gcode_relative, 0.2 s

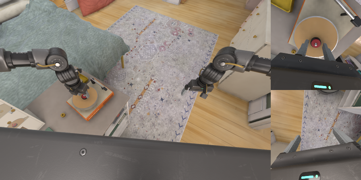R 482 -299 135, 1 -1 -100, 0 100 -1, 110. L 429 371 112, 0 0 -100, -21 -98 0, 48. Base. Camera 117 37 753, 51 2 -86, 8 -100 2

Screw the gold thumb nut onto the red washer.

T2 G91 G1 X-9.1 Y4.7 Z13.9 A0.0 B-0.1 C4.0 S41.6
